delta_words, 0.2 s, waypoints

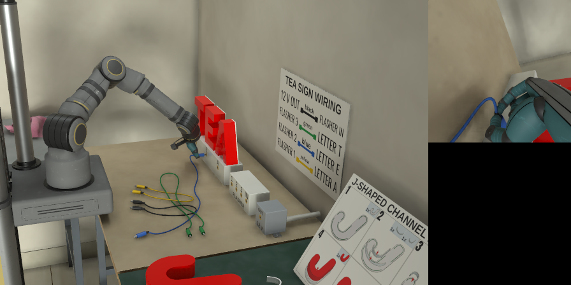R -47 804 1856, 38 92 11, -27 0 96, 0, tips 15 30 90, 17 45 91, 5 37 55. Base. Camera 839, 1 37 93, 100 -2 0

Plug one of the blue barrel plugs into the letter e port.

R left 2 near 2 tipaway 0 open 1t501505498i500495498m500501498 B500500500
